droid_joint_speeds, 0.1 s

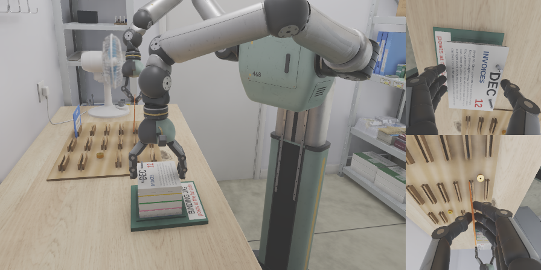R joints 10 134 -33 124 -29 35 -22, 379 -451 183, 18 29 -94, -86 52 0, 0, tips 0 -9 145, 23 6 147, 0 7 146, -23 7 147. L joints 112 -1 -123 73 -65 30 -47, 592 -3 108, -1 1 -100, 86 -52 -2, 104, tips 0 62 145, 23 -59 147, 0 -59 147, -23 -59 147. Torso joints 774. Base. Camera 1026 614 485, -65 -68 -34, -73 68 3

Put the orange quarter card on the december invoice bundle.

[0.32, -0.13, 0.33, -0.05, -0.54, 0.38, 0.14, 1.00, 0.000, 0.000, 0.000, 0.000, 0.000, 0.000, 0.000, 0.000, 0.000, 0.000, 0.000, 0.000, 0.31, 0.24, 0.27, 0.64, 0.21, -0.29, 0.37, 0.12, 0.000, 0.032, 0.000, 0.000, -0.031, 0.000, 0.000, -0.031, 0.000, 0.000, -0.031, 0.000, 0.000, 0.000, 0.000, 0.00]
